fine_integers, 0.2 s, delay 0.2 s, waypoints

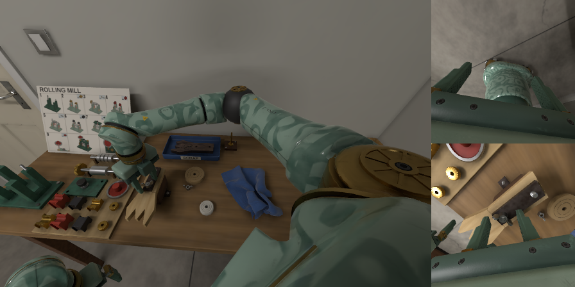R 494 -126 935, 0 0 -100, 22 -97 0, 48. L 391 128 780, 0 0 -100, 0 -100 0, 110. Base. Head -46 42. Camera 127 -60 1374, 52 -53 -67, -72 -70 0
49416,-12608,93469,-31214,-3514,30,4751,39070,12825,77950,-31413,1,15,11000,0,0,0,-8010,7307

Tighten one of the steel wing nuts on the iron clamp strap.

49422,-12601,93445,-31232,-3423,44,0,39096,12849,77931,-31413,0,15,11000,-16,-36,9,-8004,7308
